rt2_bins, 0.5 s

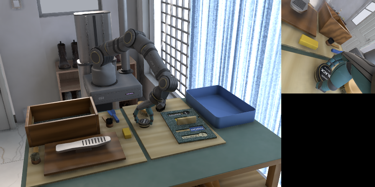R 483 91 29, 0 0 -100, -61 -79 0, 49, tips 12 8 105, 18 70 105, 3 69 106. Base. Camera 1516 -239 659, -87 27 -41, 31 95 -3

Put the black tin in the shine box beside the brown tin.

0 127 123 143 128 128 128 153 129 139 126 128 120 127 128 125 127 128 128 128
